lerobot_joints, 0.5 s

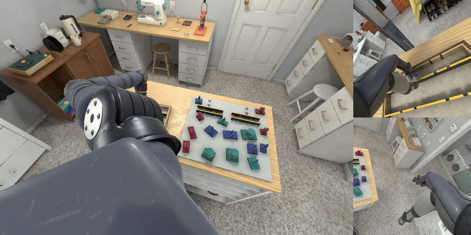R joints 103 39 -74 116 -107 98 -106, 496 -114 1337, 0 0 -100, 100 0 0, 96, tips 15 -12 123, 21 106 124, 4 106 125, -13 107 122, -28 104 102. L joints -45 58 29 75 88 -100 -154, 129 590 918, -2 0 -100, 54 84 -1, 11, tips 15 -32 125, 24 -57 126, 7 -59 126, -10 -41 60, -21 -40 54. Torso joints 872. Base. Head 62 54. Camera 84 64 1574, 28 51 -81, 88 -47 0
{"right_j1.pos": 103.1, "right_j2.pos": 39.2, "right_j3.pos": -74.5, "right_j4.pos": 116.5, "right_j5.pos": -106.5, "right_j6.pos": 97.9, "right_j7.pos": -106.4, "right_grip.pos": 100, "right_thumb_x.pos": 14.9, "right_thumb_y.pos": -12.1, "right_thumb_z.pos": 123.1, "right_index_x.pos": 21.1, "right_index_y.pos": 105.7, "right_index_z.pos": 124.2, "right_middle_x.pos": 3.9, "right_middle_y.pos": 106.3, "right_middle_z.pos": 125.3, "right_ring_x.pos": -12.5, "right_ring_y.pos": 106.7, "right_ring_z.pos": 121.6, "right_little_x.pos": -28.1, "right_little_y.pos": 104.4, "right_little_z.pos": 102.2, "left_j1.pos": -44.5, "left_j2.pos": 58.3, "left_j3.pos": 29.1, "left_j4.pos": 75.5, "left_j5.pos": 87.8, "left_j6.pos": -100.3, "left_j7.pos": -154.4, "left_grip.pos": 11, "left_thumb_x.pos": 14.6, "left_thumb_y.pos": -32.4, "left_thumb_z.pos": 125.4, "left_index_x.pos": 24.3, "left_index_y.pos": -57.4, "left_index_z.pos": 126.1, "left_middle_x.pos": 6.6, "left_middle_y.pos": -58.8, "left_middle_z.pos": 126.0, "left_ring_x.pos": -10.2, "left_ring_y.pos": -41.0, "left_ring_z.pos": 59.7, "left_little_x.pos": -21.4, "left_little_y.pos": -40.3, "left_little_z.pos": 54.1, "t1.pos": 872.4, "forward.pos": 0.0, "left.pos": 0.0, "turn_left.pos": 0.0, "pan.pos": 61.8, "tilt.pos": 54.2}

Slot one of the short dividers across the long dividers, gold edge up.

{"right_j1.pos": 103.2, "right_j2.pos": 39.3, "right_j3.pos": -74.5, "right_j4.pos": 116.5, "right_j5.pos": -106.5, "right_j6.pos": 98.0, "right_j7.pos": -106.4, "right_grip.pos": 100, "right_thumb_x.pos": 14.9, "right_thumb_y.pos": -12.0, "right_thumb_z.pos": 123.1, "right_index_x.pos": 21.1, "right_index_y.pos": 105.6, "right_index_z.pos": 124.3, "right_middle_x.pos": 3.9, "right_middle_y.pos": 106.3, "right_middle_z.pos": 125.3, "right_ring_x.pos": -12.6, "right_ring_y.pos": 106.7, "right_ring_z.pos": 121.6, "right_little_x.pos": -28.2, "right_little_y.pos": 104.3, "right_little_z.pos": 102.2, "left_j1.pos": -42.0, "left_j2.pos": 55.0, "left_j3.pos": 36.3, "left_j4.pos": 76.1, "left_j5.pos": 96.1, "left_j6.pos": -98.3, "left_j7.pos": -129.5, "left_grip.pos": 15, "left_thumb_x.pos": 14.7, "left_thumb_y.pos": -31.9, "left_thumb_z.pos": 125.1, "left_index_x.pos": 23.3, "left_index_y.pos": -61.4, "left_index_z.pos": 125.1, "left_middle_x.pos": 6.6, "left_middle_y.pos": -60.8, "left_middle_z.pos": 125.0, "left_ring_x.pos": -10.1, "left_ring_y.pos": -40.9, "left_ring_z.pos": 62.9, "left_little_x.pos": -20.6, "left_little_y.pos": -38.9, "left_little_z.pos": 58.5, "t1.pos": 872.1, "forward.pos": 0.0, "left.pos": 0.0, "turn_left.pos": 0.0, "pan.pos": 61.7, "tilt.pos": 54.2}
